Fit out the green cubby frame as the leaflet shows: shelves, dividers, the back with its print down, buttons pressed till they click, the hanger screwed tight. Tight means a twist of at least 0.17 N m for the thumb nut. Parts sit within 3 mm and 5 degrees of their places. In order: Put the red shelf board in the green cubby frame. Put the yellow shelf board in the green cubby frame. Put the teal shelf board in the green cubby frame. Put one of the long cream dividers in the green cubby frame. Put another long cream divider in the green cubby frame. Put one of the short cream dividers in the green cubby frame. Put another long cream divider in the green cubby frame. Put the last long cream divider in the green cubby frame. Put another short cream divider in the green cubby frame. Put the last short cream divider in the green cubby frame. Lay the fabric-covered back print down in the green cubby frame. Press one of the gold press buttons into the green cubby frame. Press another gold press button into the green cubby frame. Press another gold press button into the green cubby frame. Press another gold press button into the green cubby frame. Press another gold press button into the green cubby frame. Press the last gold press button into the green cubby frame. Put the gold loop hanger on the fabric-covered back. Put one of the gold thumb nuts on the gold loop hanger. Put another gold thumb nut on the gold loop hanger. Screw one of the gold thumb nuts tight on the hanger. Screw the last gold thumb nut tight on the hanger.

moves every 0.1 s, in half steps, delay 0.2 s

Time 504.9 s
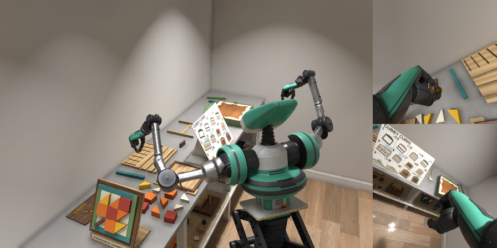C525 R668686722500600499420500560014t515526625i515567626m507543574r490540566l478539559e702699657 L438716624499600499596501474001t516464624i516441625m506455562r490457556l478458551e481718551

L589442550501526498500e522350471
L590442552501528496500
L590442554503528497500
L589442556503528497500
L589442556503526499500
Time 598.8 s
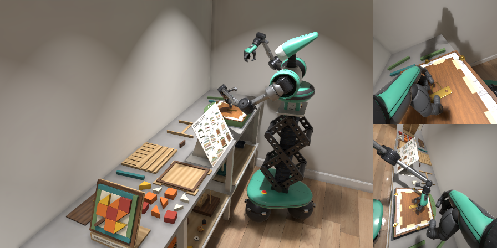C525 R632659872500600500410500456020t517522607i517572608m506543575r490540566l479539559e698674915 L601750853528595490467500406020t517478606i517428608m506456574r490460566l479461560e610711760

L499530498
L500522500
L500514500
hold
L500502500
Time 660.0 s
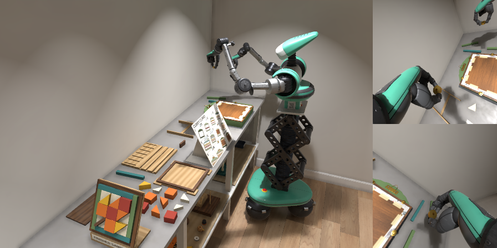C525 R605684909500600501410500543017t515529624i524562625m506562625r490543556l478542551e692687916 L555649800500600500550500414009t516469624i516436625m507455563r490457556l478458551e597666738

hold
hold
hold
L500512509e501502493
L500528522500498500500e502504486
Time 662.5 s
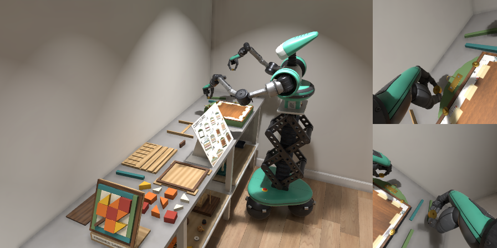C525 R606684910500600501410500543017t515529624i524562625m506562625r490543556l478542551e693687918 L552733862500600500566499425009t516469624i516436625m507455563r490457556l478458551e605696767

L498552514
L497532504
L499514498
L502504499500500500500
Lt500491498i501511497
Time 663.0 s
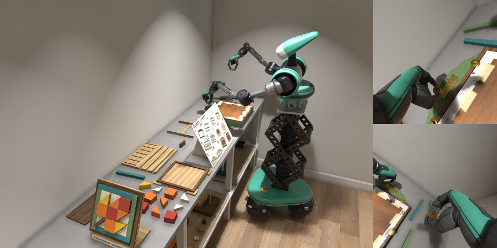C525 R606684910500600501410500543017t515529624i524562625m506562625r490543556l478542551e693687918 L551747867500600500567500426009t516469624i516436625m507455563r490457556l478458551e609700775

hold
hold
L500506500
L502512499
L504516498
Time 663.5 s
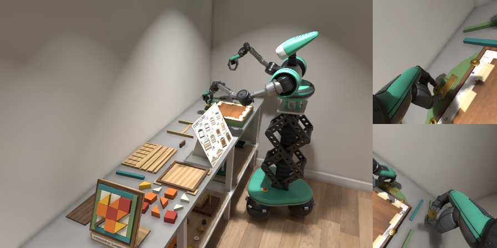C525 R606684910500600501410500543017t515529624i524562625m506562625r490543556l478542551e693687918 L551747867500600500567500426009t516470624i515437625m507455563r490457556l478458551e609700775

L502514499
L501510497
L500504500
L500504500
L500506500
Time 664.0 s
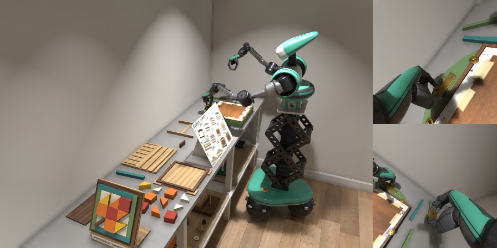C525 R606684910500600501410500543017t515529624i524562625m506562625r490543556l478542551e693687918 L552751867500600500567500426009t516470624i515437625m507455563r490457556l478458551e609701775

L502508499
L500508500
hold
hold
hold
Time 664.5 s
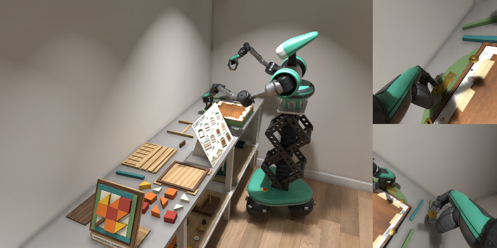C525 R606684910500600501410499543017t515529624i524562625m506562625r490543556l478542551e693687918 L552752867500600500567500425009t515470624i515437625m507455563r490457556l478458551e610702775

L502506499500536500500e485476492
L504506498500572500500e475456499
L498504496500570500500e482456509
L499502498502538499500
hold
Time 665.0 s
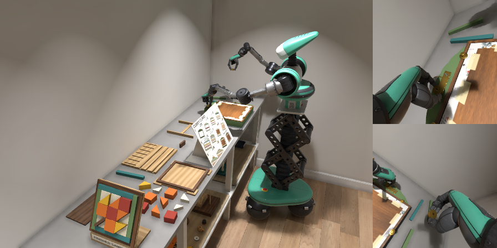C525 R606684910500600501410499543017t515529624i524562625m506562625r490543556l478542551e693687918 L552752867499600500541500409009t515470624i515437625m507455563r490457556l478458551e607697775

L501498497
hold
hold
hold
L499502498498516501500
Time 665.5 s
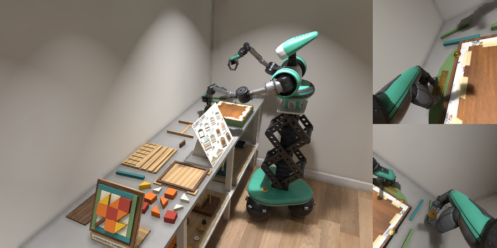C525 R606684910500600501410500543017t515529624i524562625m506562625r490543556l478542551e693687918 L552753867500600501532501405009t515470624i515436625m507455563r490457556l478458551e607695776

L499502498498528501500
L502502499500524500500
hold
hold
hold
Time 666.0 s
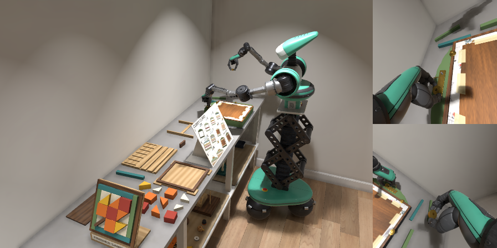C525 R606684910500600501410500543017t515529624i524562625m506562625r490543556l478542551e693687918 L552753867500600500519500402009t516469624i515436625m507455563r490457556l478458551e608694780

Lt500496499i501506498
Lt500501500i500501500
Li500499500
Lt500502500i500499500
Lt500502500i500498500
Lt500503500i500498500
Lt500506500i500495500m500501504r500502504l501502502
Li500497500m500502507l500501503
Lt500504500m500502507r500502507l501502505
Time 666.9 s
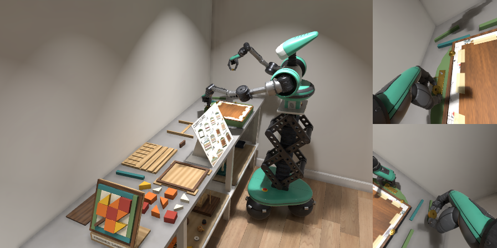C525 R606684910500600501410500543017t515529624i524562625m506562625r490543556l478542551e693687918 L552753867500600500519500402013t515472624i515432625m507455563r490457556l478458551e608694780

Lm499500506l500501504
Lm500500502r500500504
L500498500m500500502r500500502l500500502
Lm500500502r500500502
Ll500500502
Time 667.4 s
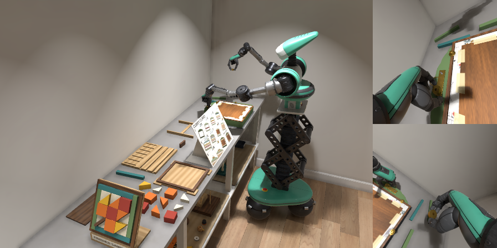C525 R606684910500600501410500543017t515529624i524562625m506562625r490543556l478542551e693687918 L552753867500600500519500402019t515477624i515429625m506457572r490459564l478460557e608694780

L500498500m500499501r500500501
L500496500m500499501l501500501
L500488500
L500476500l501501501
L501456493
L502434481
L501422462500498500500
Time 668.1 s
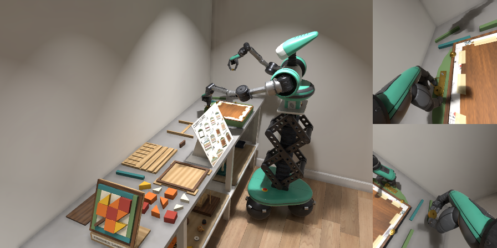C525 R606684910500600501410500543017t515529624i524562625m506562625r490543556l478542551e693687918 L552751867500600500519500402020t515478624i515429625m506457574r490459566l479461559e607693779

L502420444500492500500e471484418
L503422428499486498500
L505424418499486498500
L505424413499488498500
L505424413499488498500
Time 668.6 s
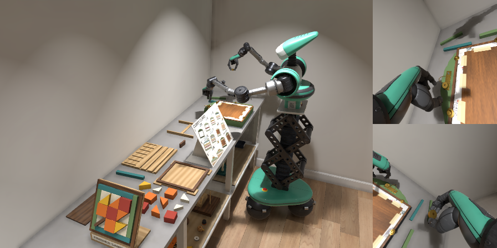C525 R606684910500600501410500543017t515529624i524562625m506562625r490543556l478542551e693687918 L552733857499600500524501403020t515478624i515429625m506457574r490459566l479461560e601690762

L505424413499488498500
L505424413499488498500
L505424413499486498500
L503424414499486498500e509466431
L503424414499488498500
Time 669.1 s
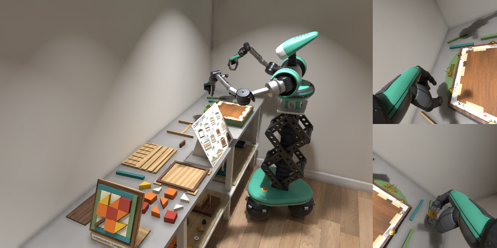C525 R606684910500600501410500543017t515529624i524562625m506562625r490543556l478542551e693687918 L553714835499600500535501406020t515478624i515429625m506457574r490459566l479461560e600685740

L503424414499488498500
L504426416499488498500
L503428419499488498500
L503440432499490498500
L502456450499494498500
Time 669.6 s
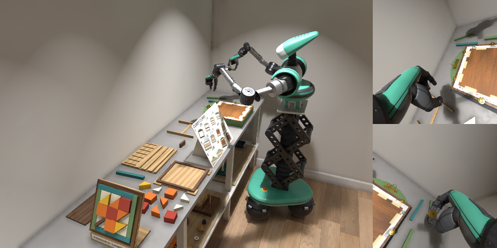C525 R606684910500600501410500543017t515529624i524562625m506562625r490543556l478542551e693687918 L554695814499600500545501411020t515478624i515429625m506457574r490459566l479461560e604678724

L500474473499496498500
L499488489
L499498498
hold
hold
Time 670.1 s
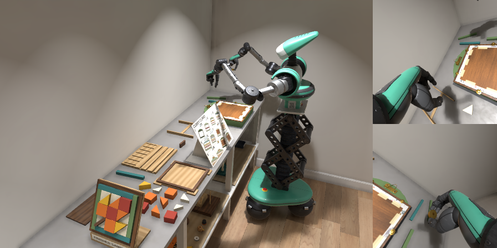C525 R606684910500600501410500543017t515529624i524562625m506562625r490543556l478542551e693687918 L555685803500600500550500414020t515478624i515429625m506457574r490459566l479461560e606674718

hold
B500505500
B500514500
B500526501
B500536501
B500545501
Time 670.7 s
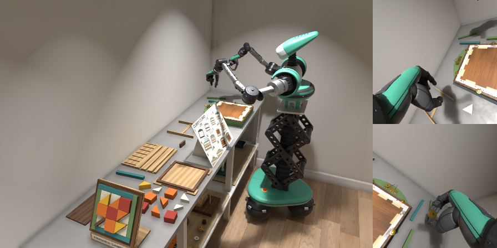C525 R606684909500600500410500543017t515529624i524562625m506562625r490543556l478542551e692687916 L554685802500600500550500414020t515478624i515429625m506457574r490459566l479461560e605674716

B500552501
B500557502
B500560502
B501560502
B501559501
